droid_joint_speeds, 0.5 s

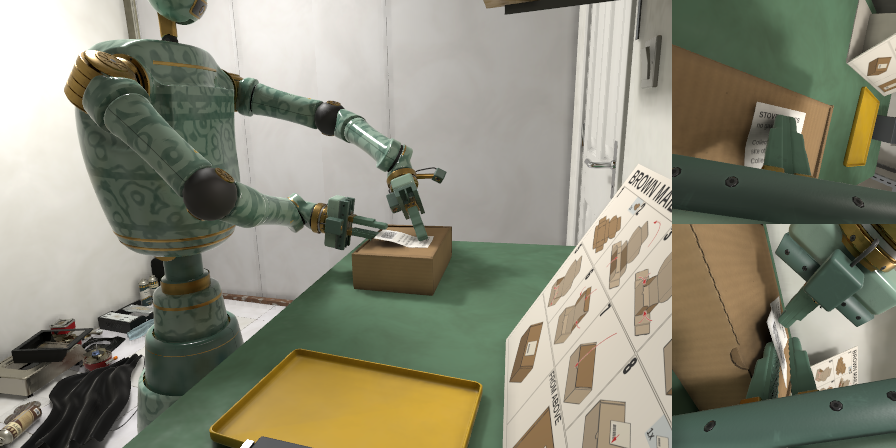R joints 55 14 -98 90 3 -107 48, 536 -43 97, 98 -10 -17, 17 -1 99, 12. L joints 79 10 -100 56 109 -33 47, 623 -44 91, 35 -61 -71, -8 -78 62, 0. Torso joints 388. Base. Camera 720 -1004 349, -28 93 -23, 96 27 -6

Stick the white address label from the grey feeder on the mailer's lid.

[-0.07, 0.08, 0.00, 0.24, 0.02, -0.21, 0.02, 0.86, 0.10, 0.08, -0.09, 0.21, -0.10, 0.05, 0.21, 1.00, -0.002, 0.000, 0.000, 0.000]
